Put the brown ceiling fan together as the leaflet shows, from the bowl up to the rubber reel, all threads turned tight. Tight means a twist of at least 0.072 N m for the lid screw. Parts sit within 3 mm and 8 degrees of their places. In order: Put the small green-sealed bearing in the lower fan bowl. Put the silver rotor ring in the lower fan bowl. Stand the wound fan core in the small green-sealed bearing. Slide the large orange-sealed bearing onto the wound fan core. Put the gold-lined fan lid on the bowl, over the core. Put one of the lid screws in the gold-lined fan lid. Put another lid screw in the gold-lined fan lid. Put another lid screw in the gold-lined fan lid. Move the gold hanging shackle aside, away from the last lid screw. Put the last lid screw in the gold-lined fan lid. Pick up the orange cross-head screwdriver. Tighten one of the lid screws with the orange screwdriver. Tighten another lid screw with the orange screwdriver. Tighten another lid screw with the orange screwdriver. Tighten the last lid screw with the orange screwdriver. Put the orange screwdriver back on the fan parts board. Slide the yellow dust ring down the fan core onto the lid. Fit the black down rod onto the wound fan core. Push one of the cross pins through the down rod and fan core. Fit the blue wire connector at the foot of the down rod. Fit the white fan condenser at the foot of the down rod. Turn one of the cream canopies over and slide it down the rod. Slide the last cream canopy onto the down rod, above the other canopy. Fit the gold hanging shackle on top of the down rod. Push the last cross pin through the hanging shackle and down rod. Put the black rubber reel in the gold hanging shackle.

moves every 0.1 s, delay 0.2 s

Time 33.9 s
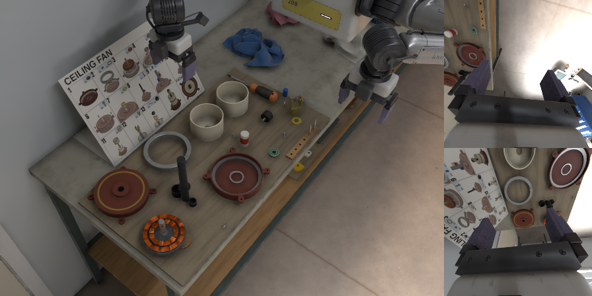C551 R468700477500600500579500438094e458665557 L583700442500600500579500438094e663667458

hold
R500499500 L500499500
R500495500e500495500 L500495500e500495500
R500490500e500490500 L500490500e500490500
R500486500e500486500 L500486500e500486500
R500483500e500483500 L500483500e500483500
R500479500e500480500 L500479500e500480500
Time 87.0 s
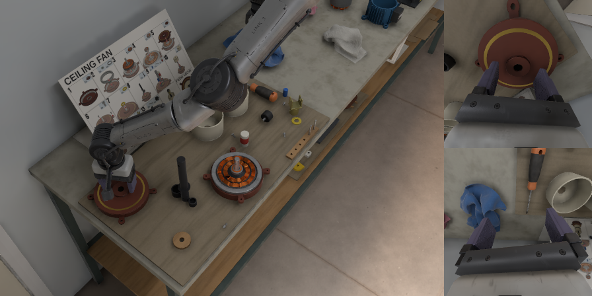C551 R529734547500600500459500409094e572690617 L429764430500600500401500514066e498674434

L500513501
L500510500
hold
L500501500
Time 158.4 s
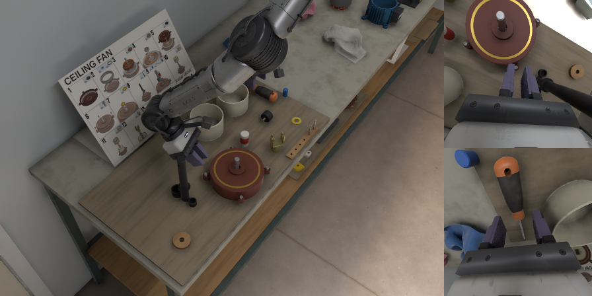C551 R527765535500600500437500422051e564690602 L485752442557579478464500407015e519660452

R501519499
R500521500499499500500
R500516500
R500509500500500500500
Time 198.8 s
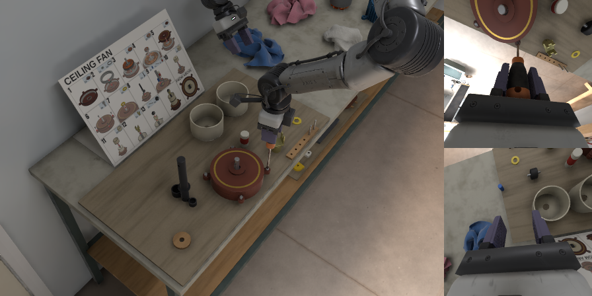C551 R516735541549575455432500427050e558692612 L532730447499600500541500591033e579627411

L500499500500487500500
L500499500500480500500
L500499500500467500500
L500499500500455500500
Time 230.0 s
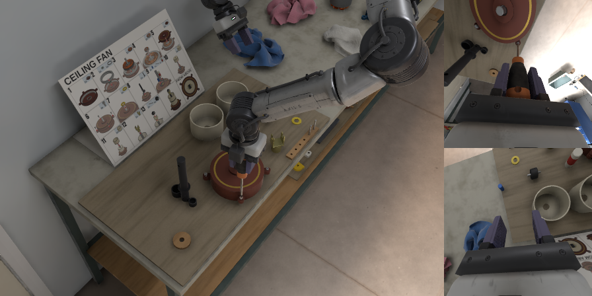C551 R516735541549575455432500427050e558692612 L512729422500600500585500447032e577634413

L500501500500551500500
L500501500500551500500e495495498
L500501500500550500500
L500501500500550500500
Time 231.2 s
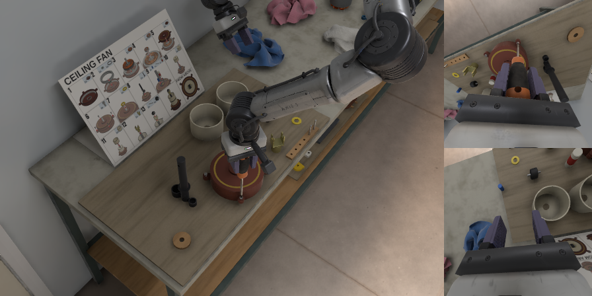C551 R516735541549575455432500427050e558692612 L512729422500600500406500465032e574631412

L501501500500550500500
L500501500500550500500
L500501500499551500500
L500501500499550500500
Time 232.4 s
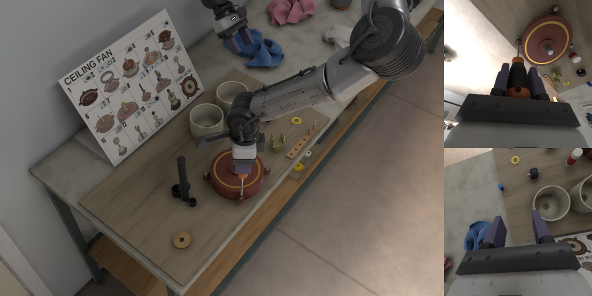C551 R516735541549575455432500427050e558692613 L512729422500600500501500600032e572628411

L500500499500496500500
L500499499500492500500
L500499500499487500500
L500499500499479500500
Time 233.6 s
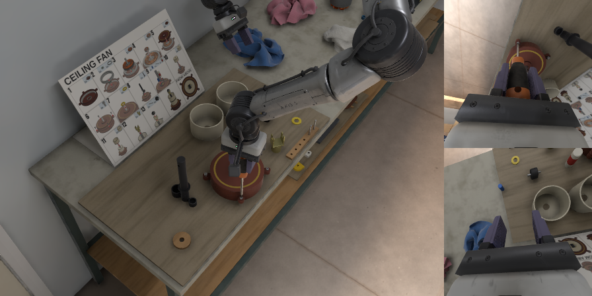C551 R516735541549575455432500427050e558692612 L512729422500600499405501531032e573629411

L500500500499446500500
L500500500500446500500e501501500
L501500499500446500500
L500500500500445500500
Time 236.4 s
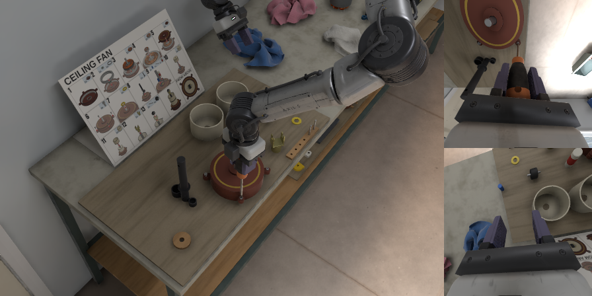C551 R516735541549575455432500427050e558692612 L512729422501600500559500419032e576634413

L501502500500552500500
L501502500500552500500
L500502500500552500500e495496499
L500502500500552500500
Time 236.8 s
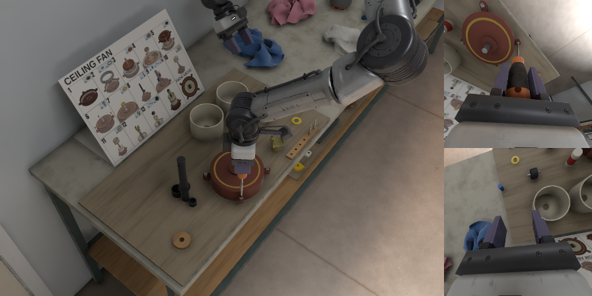C551 R516735541549575455432500427050e558692613 L512729422501600500486500401032e576633413

L500502500500551500500
L501502500499551500500
L501502500500552500500
L501502500500552500500
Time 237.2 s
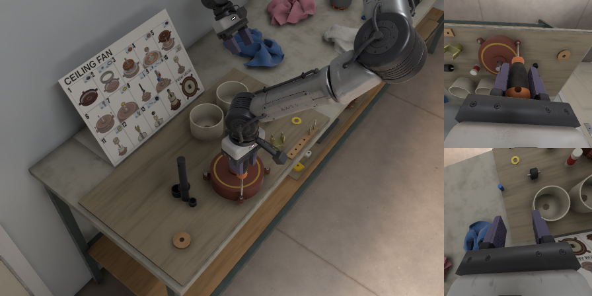C551 R516735541549574455432500427050e558692612 L512729422501600500427501431032e574631412

L501502500500551500500
L500502500500552500500
L500502500500552500500e495495498
L501502500500551500500
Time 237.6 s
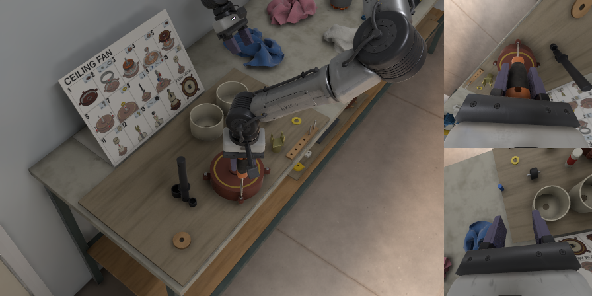C551 R516735541549575455432500427050e557692612 L512729422500600500401500512032e574630412

L501502500500551500500
L501502500499552500500
L500502500499551500500
L500502500500548500500
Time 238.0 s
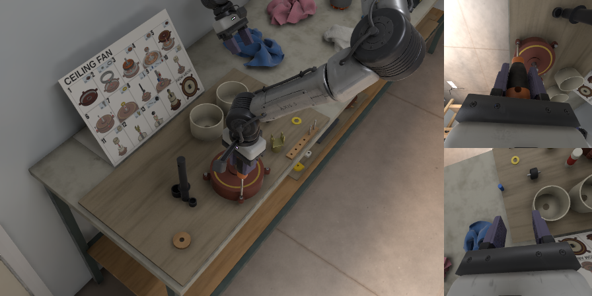C551 R516735541549575455432500427050e558692612 L512729422500600500437500577032e572628411

L500502500500537500500
L501502500499525500500
L501502500499513500500
L500502500500505500500
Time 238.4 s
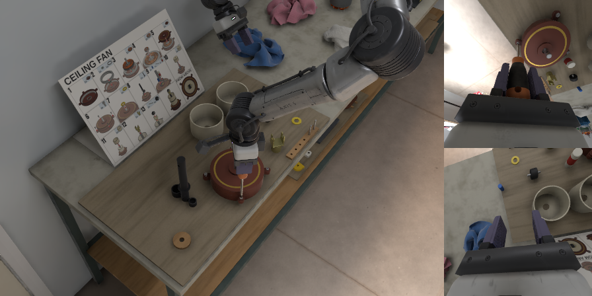C551 R516735541549574455432500427050e558692613 L512729422500600500489500599032e571628411

hold
L500502500
hold
L501500500499498500500
L501499500499494500500
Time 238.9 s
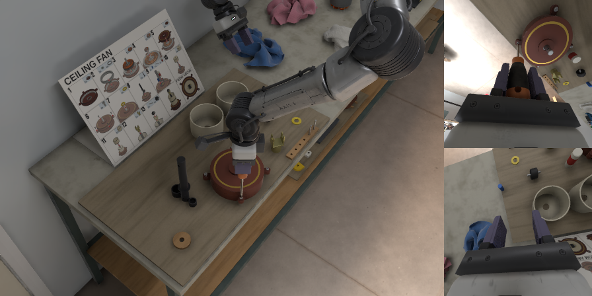C551 R516735541549575455432500427050e558692612 L512729422500600500501500600032e571628411

L500499500500487500500
L500499499500479500500
L500499500499467500500
L500499500499455500500
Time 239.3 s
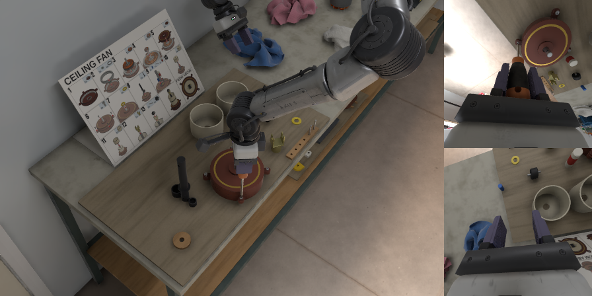C551 R516735541549575455432500427050e558692612 L512729422499600500490500599032e572628411

L500500499500448500500
L500500499500446500500e500500500
L500500500499446500500
L500500500499446500500
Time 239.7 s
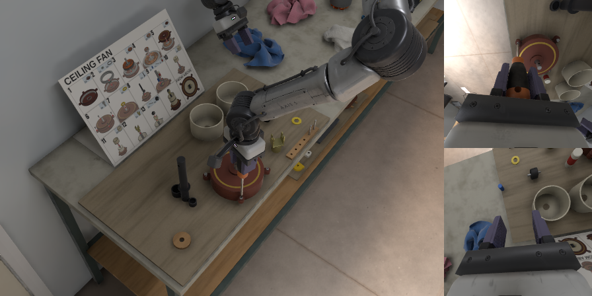C551 R516735541549575455432500427050e558692612 L512729422500600499441501581032e573629411

L500501500500446500500
L500500500500446500500
L500500500499446500500
L500500500499446500500
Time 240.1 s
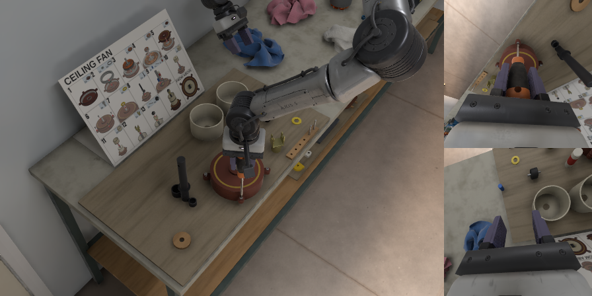C551 R516735541549575455432500427050e558692612 L512729422500600499400500500032e573629411

L500500500500446500500
L500500500500445500500
L500500500499446500500e501502501
L500500500499446500500
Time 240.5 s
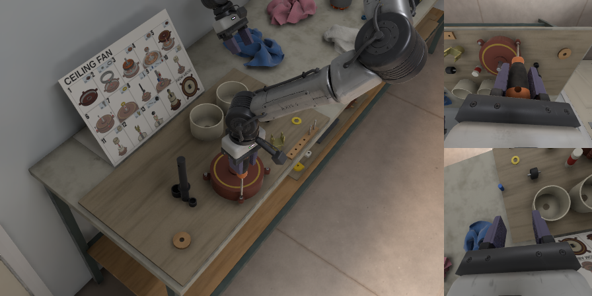C551 R516735541549575455432500427050e558692612 L512729422501600499432500427032e575631412

L501500500500446500500
L501500500500446501500
L500500500500446500500
L500500500500445500500e501501500
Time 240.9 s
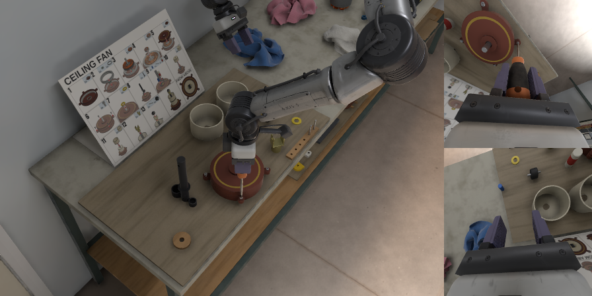C551 R516735541549575455432500427050e558692612 L512729422501600500508500400032e576632413

L500500500500446500500
L500500500500447500500
L500500500500447500500
L500500500499450500500
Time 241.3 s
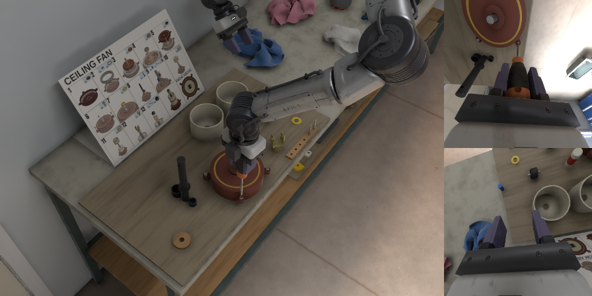C551 R516735541549575455432500427050e558692612 L512729422500600500579500439032e577633413

L500500500500461500500
L500500500500474500500
L500501500500487500500
L500503500500497500500
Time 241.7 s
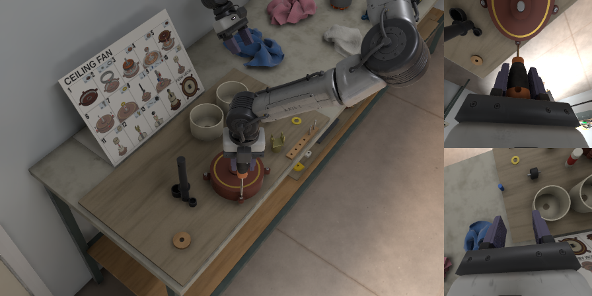C551 R516735541549575455432500427050e558692613 L512729422500600500600500506032e578635414

L500502500500508500500
L500502500500519500500
L500502500500534500500
L501502500500546500500e495496498
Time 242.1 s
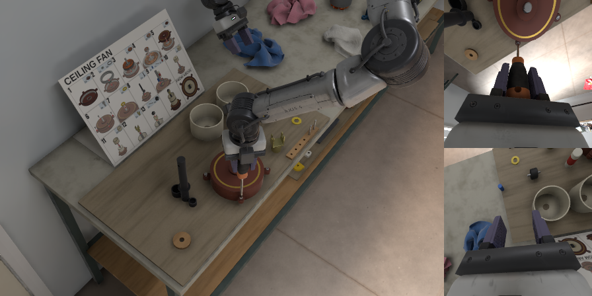C551 R516735541549574455432500427050e558692613 L512729422500600501599500513032e578636414

L501502500500552500500
L500502500500554500500
L500502500500554500500
L501502500500554500500
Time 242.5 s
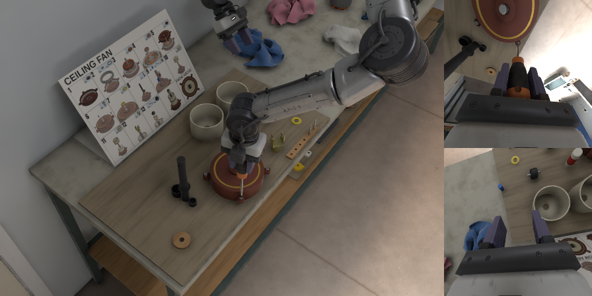C551 R516735541549575455432500427050e558692612 L512729422500600501592500462032e577634413

L501502500500554500500
L501502500500554500500
L500502500500555500500e495496499
L500502500500555500500
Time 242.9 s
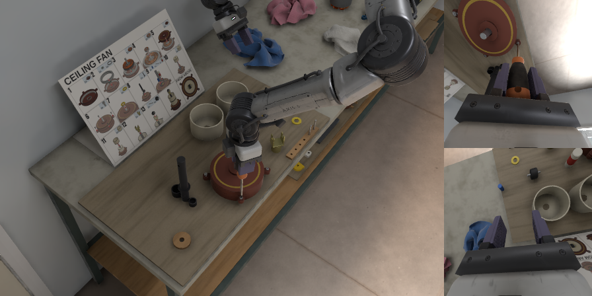C551 R516735541549575455432500427050e558692613 L512729422501600500536500407032e576633413

L500502500500555500500
L501502500500554500500
L501502500500554500500
L501502500500554500500
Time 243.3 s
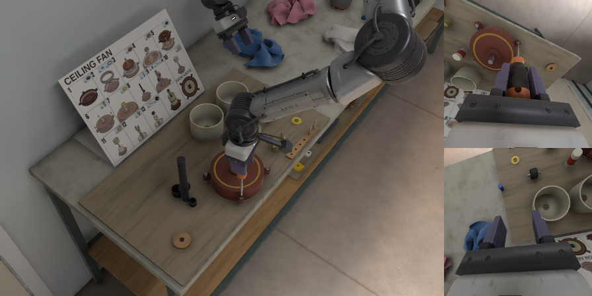C551 R516735541549574455432500427050e558692612 L512729422501600500447501415032e574631412

L501502500500554500500
L501502500500554500500e495496498
L501502500500553500500
L501502500500550500500
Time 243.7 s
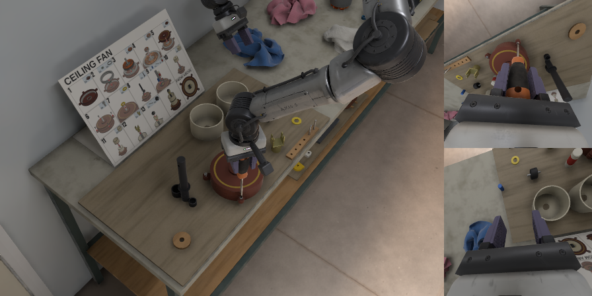C551 R516735541549575455432500427050e557692612 L512730422501600500402500480032e574630412

L501502500500539500500
L500502500499526500500
L500502500499514500500
L501502500
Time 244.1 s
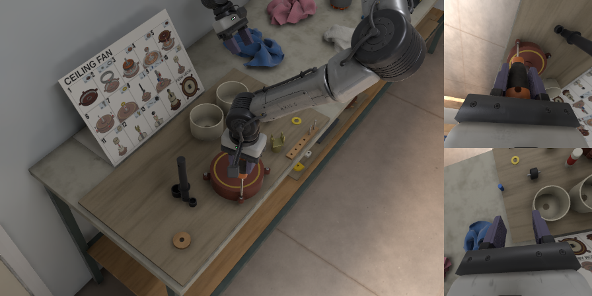C551 R516735541549575455432500427050e558692613 L512730422500600500412500548032e572629411

hold
hold
L500502500500507500500
L500502500500515500500
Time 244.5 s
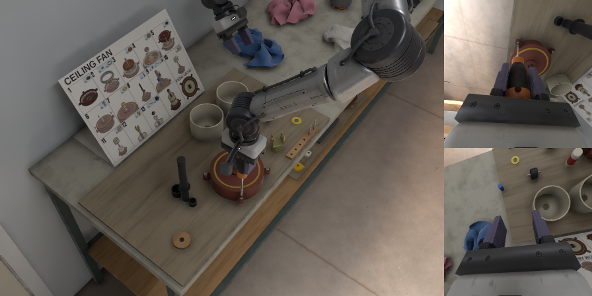C551 R516735541549575455432500427050e558692612 L512730422500600500419500558032e572629411

L500502500500525500500
L501502500500532500500
L501502500500528500500
L501502500499520500500
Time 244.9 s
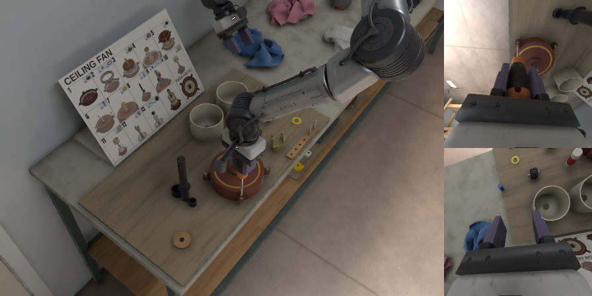C551 R516735541549575455432500427050e558692612 L512730422500600500433500574032e572629411

L500502500499511500500
hold
hold
L501502500
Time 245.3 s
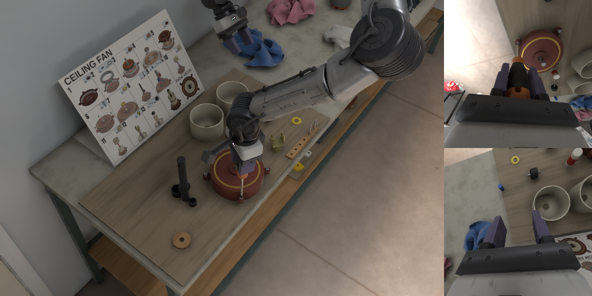C551 R516735541549575455432500427050e558692613 L512730422500600500459500591032e572628411

hold
L501500500500497500500
L500499500500493500500
L500499500500488500500
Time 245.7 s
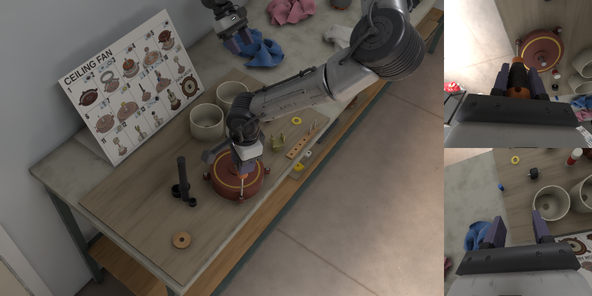C551 R516735541549575455432500427050e558692613 L512730422500600500459500591032e572628411

L500499500500482499500
L500499500500471500500
L501499500500460500500e500499500
L500499500500455500500
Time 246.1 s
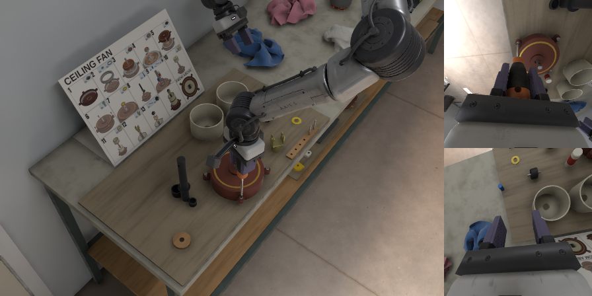C551 R516735541549575455432500427050e558692612 L512729422500600500438500579032e572628411

L500500500500453499500
L500501500500453500500
L500500500499453500500
L500500500500453500500
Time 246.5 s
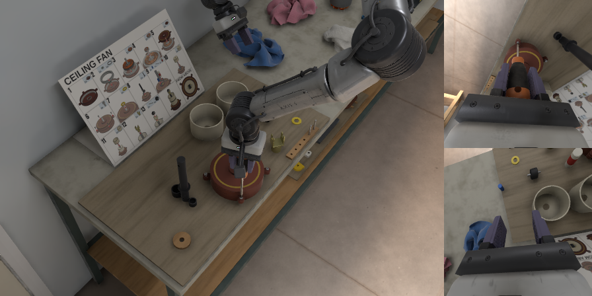C551 R516735541549575455432500427050e558692612 L512729422500600500402500521032e573629411

L500500500500457500500
L500500500500466500500
L500500500500477500500
L500501500500489500500
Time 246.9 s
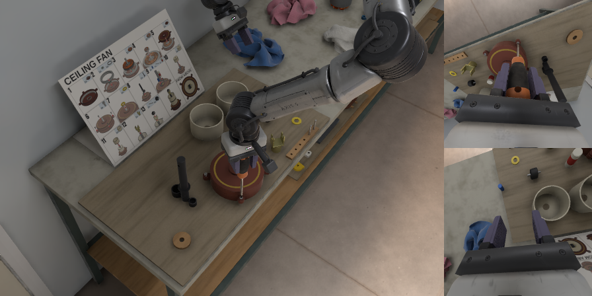C551 R516735541549575455432500427050e558692612 L512729422500600500410500456032e574630412

L500503500
L500503500500505500500
L501502500500513500500
L501502500500522500500
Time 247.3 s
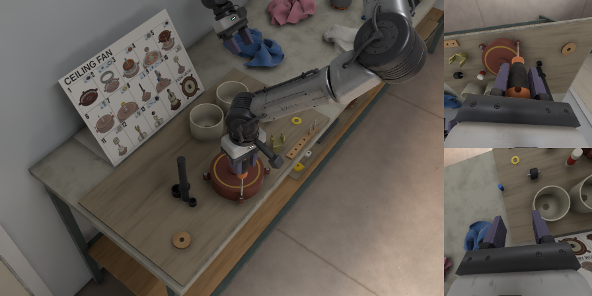C551 R516735541549575455432500427050e558692612 L512730422501600500418500443032e574631412

L501502500500530500500
L500502500500533500500e496497499
L501502500500532500500
L501502500500526500500
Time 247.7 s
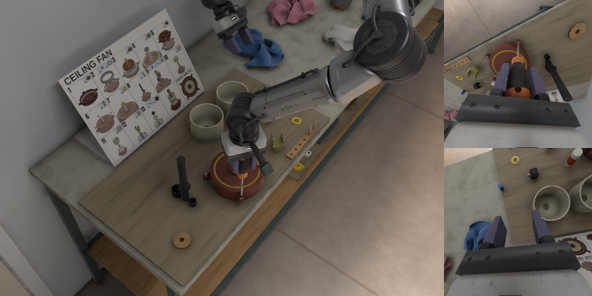C551 R516735541549575455432500427050e558692612 L512730422500600500404500470032e574631412

L501502500499518500500
L500502500499509500500
hold
hold
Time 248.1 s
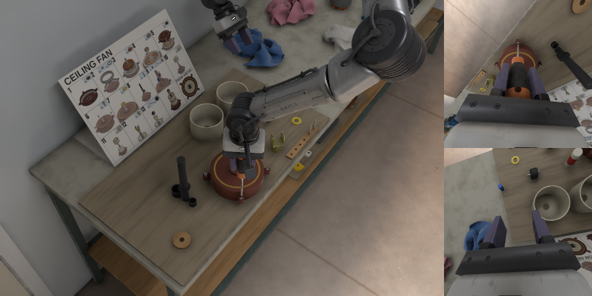C551 R516735541549575455432500427050e558692612 L512730422500600500400500509032e573629412

L501502500500507500500
L501502500500515500500
L501502500500525500500
L501502500500533500500
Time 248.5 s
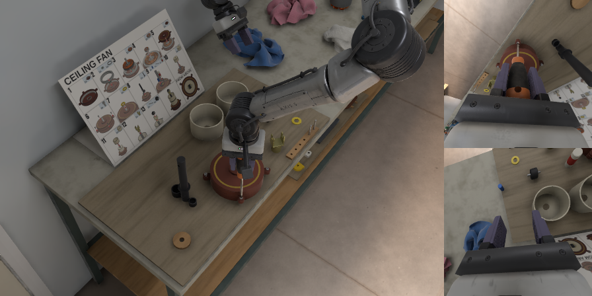C551 R516735541549575455432500427050e558692612 L512730422500600500401500514032e573629412

L501502500500529500500
L501502500499519500500
L500502500499510500500
hold
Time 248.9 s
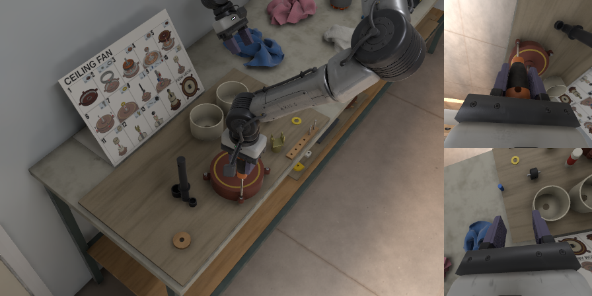C551 R516735541549575455432500427050e558692612 L512730422500600500414500551032e572629411

hold
L501502500
L501502500500502500500
L501502500500507500500
L500502500500514500500
